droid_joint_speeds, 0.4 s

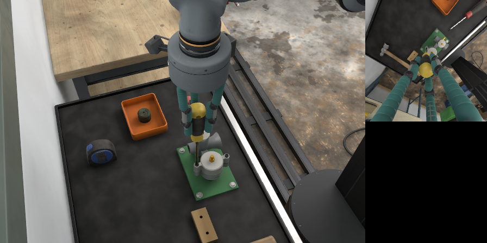R joints -31 36 58 38 -32 101 151, 691 32 1202, 1 -1 -100, -13 -99 1, 31. Torso joints 984. Base. Camera 850 456 1775, -18 -60 -78, -95 32 -2

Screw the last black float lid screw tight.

[0.05, -0.06, -0.08, 0.06, 0.00, 0.01, -0.30, 1.00, 0.000, 0.000, 0.000, 0.000]
